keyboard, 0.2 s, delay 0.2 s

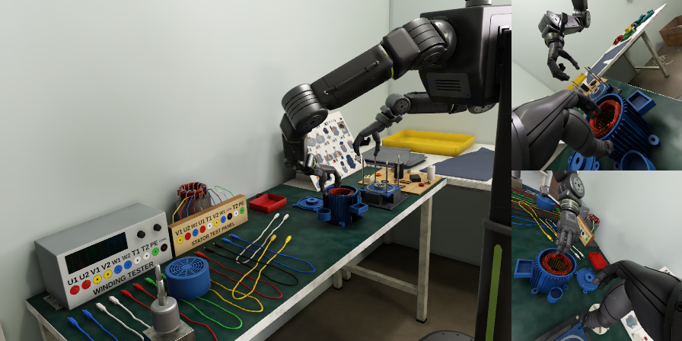R 373 417 1464, -8 99 -9, -99 -7 15, 46, tips 13 10 104, 20 69 105, 5 68 105, -8 34 56, -18 33 50. L 218 498 1339, 21 97 16, -77 26 -58, 46, tips 13 -10 104, 20 -68 105, 5 -68 105, -8 -34 55, -18 -33 50. Base. Camera 627, -2 29 96, 100 8 0

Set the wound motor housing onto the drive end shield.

R> a16 f13 s13 q8 j2
